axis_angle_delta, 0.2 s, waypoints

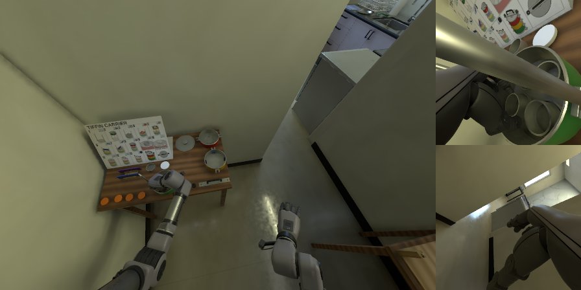R 362 -267 156, 25 -40 -88, 96 2 27, 96, tips 15 -12 123, 26 105 124, 5 106 125, -16 106 122, -40 102 103. L 399 393 49, -31 19 -93, -36 -93 -7, 26, tips 14 -18 124, 23 -73 126, 5 -45 64, -12 -43 57, -28 -40 51. Base. Head 12 58. Camera 228 14 886, 53 11 -84, 21 -98 0

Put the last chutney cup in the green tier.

right position: 0.0 0.0 0.1; thumb: 0.0 0.0 0.0
left position: -0.1 0.0 2.9; rotation: 0.60 0.80 -0.05 0.7; gripper: 2.9; thumb: 0.0 0.3 0.0; index: 0.0 -0.3 0.0; middle: 0.0 0.0 -0.1; ring: 0.0 0.1 -0.1; little: 0.0 0.0 -0.1
base: 0.0 0.0 0.0
